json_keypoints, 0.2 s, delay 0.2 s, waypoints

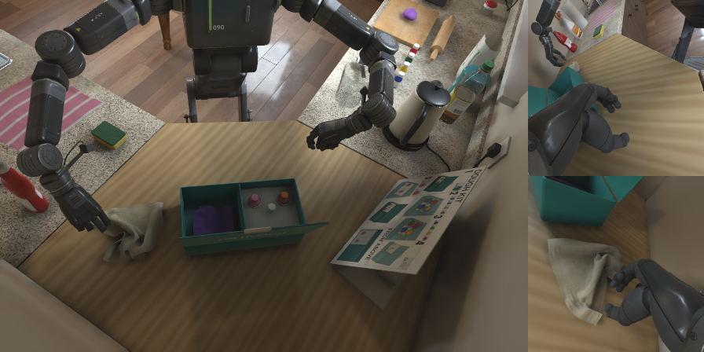R 583 -451 66, 1 0 -100, 81 59 1, 29, tips 15 26 124, 23 70 125, 6 69 125, -10 40 66, -21 39 59. L 459 237 123, 0 0 -100, 26 97 0, 46, tips 15 -16 124, 24 -77 125, 6 -77 125, -10 -40 66, -21 -39 60. Base. Camera 1045 -199 988, -49 22 -85, 22 97 12
{"right": {"points": [582.3, -451.6, 186.1, 563.6, -465.5, 65.9, 603.0, -436.5, 66.4], "thumb": [15.0, 25.6, 123.8], "index": [23.4, 69.7, 124.9], "middle": [6.2, 69.4, 124.9], "ring": [-9.8, 40.4, 65.8], "little": [-21.5, 39.4, 59.5]}, "left": {"points": [458.8, 237.2, 243.4, 467.8, 269.1, 123.4, 451.0, 205.5, 123.3], "thumb": [14.7, -16.3, 124.2], "index": [23.9, -77.2, 125.0], "middle": [6.2, -77.1, 124.9], "ring": [-9.8, -40.3, 66.1], "little": [-21.5, -39.2, 59.6]}, "base": [0.0, 0.0, 0.000]}

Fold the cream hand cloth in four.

{"right": {"points": [567.6, -460.7, 167.1, 552.4, -473.8, 46.7, 586.1, -444.7, 47.5], "thumb": [15.5, 30.3, 122.4], "index": [23.6, 66.9, 124.5], "middle": [6.2, 66.1, 124.0], "ring": [-9.9, 39.7, 66.0], "little": [-21.2, 38.9, 59.3]}, "left": {"points": [459.0, 238.1, 243.0, 468.1, 269.2, 122.9, 451.1, 205.9, 123.1], "thumb": [14.9, -16.9, 124.2], "index": [23.8, -77.2, 125.0], "middle": [6.2, -77.1, 124.8], "ring": [-9.5, -39.6, 65.5], "little": [-21.8, -39.5, 59.1]}, "base": [0.6, 0.0, 0.000]}
